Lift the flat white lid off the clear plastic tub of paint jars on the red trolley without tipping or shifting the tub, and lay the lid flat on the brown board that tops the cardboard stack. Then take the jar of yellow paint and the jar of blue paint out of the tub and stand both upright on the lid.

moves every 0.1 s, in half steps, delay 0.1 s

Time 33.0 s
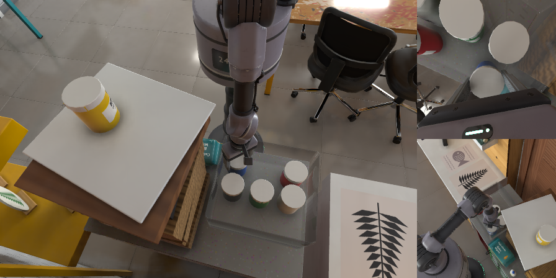C561 R512713343500600500411500454080e513569363

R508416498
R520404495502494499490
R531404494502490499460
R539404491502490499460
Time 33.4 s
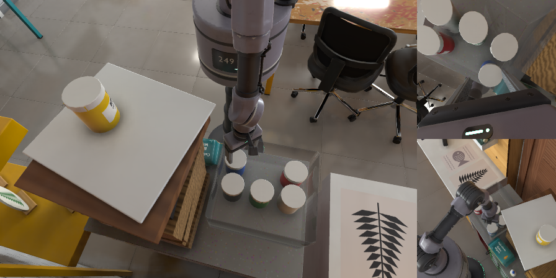C561 R515695342500600499413500451076e515553368

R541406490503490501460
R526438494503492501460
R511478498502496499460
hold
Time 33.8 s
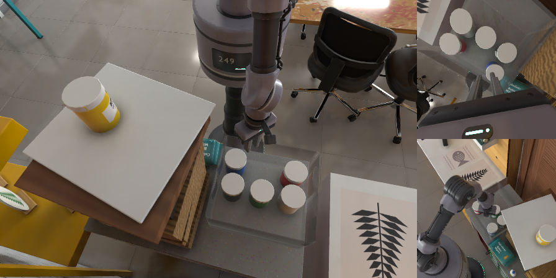C561 R522679341500600499416499446010e520539375

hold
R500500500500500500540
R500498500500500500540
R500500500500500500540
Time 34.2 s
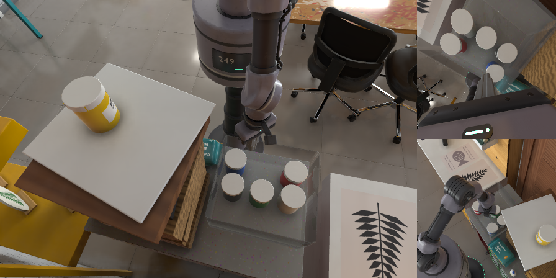C561 R522679341500600500416500446000e520538375

R500500500500500500540
R500500500500500500540
R500500500500500500540
R500500500500500500540
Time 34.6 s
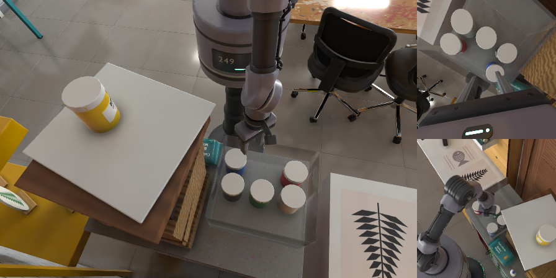C561 R522679341500600499416500446059e520538375

R500500500
hold
hold
R497504502
R484520505500498500500
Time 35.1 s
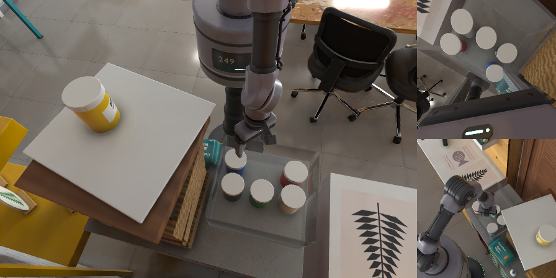C561 R521679341500600499416500446088e520539375

R467538508500496500500
R450556510500494500500
R445570513500494500500
R466580509
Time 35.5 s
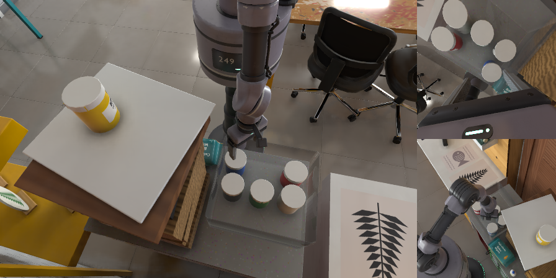C561 R515687342500600500417500444088e515544372

R489584504
R498576501
R500562500
R500548500
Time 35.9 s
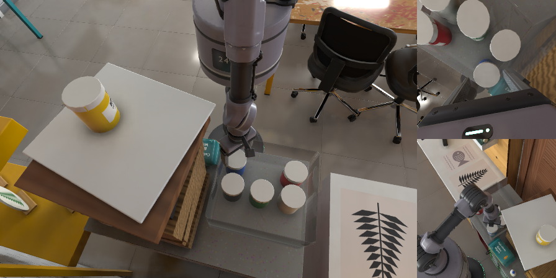C561 R510706344500600501418501443088e511562365

R500540500
R502534499
R502528499
R500516500
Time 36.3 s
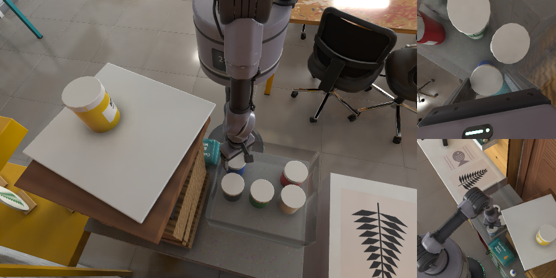C561 R510714344500600500418500443088e512569363

hold
hold
R500500500500500500460
R500500500500500500460
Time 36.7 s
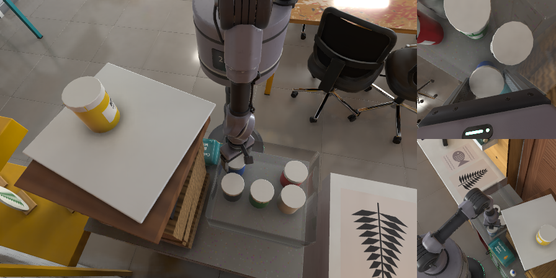C561 R510716344500600500418500443088e511570363

R500500500500500500460
hold
R500500500500500500460
R500500500500500500490
R500496500500500500490
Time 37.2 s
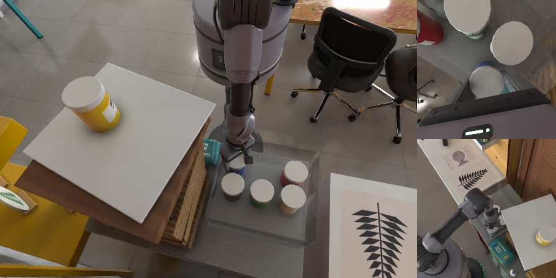C561 R510716344500600500418500443080e511570363

R500480500500500500490
R502458499
R503434498500498500500
R510414497
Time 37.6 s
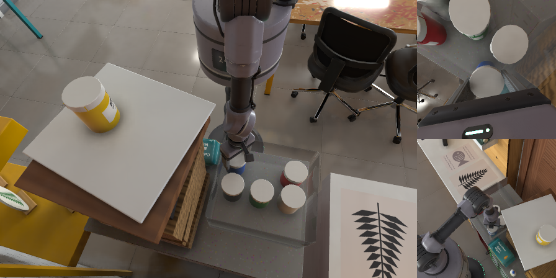C561 R511707344500600500418500442080e512562365

R522402494500494500500
R534398491502490499500
R542400489502488499500
R544402488500488500500
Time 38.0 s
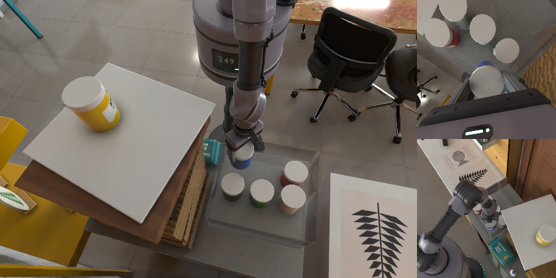C561 R517686342500600500422500437080e517544372

R541406490500488500500
R536416490500488500500
R528438493500492500500
R518460494500496500500
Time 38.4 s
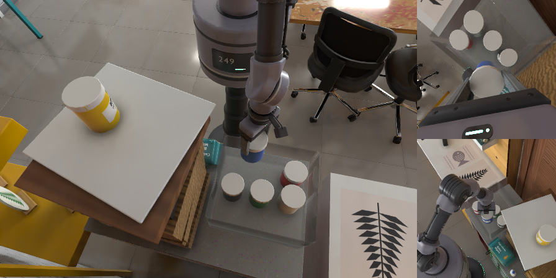C561 R524670340500600500427500432080e521534379

R509478495500498500500
hold
hold
R501494502
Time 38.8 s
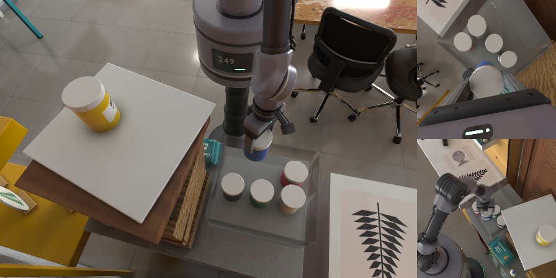C561 R526667340500600500428500431080e522530381

R501476502
R500452500
R498428501
R498410501
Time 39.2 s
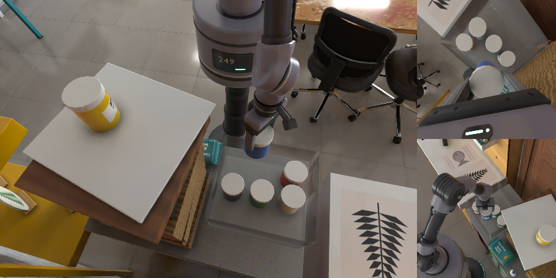C561 R526660340500600500428500431080e522527384

R500400500
R500396500
R499394498
R501394497
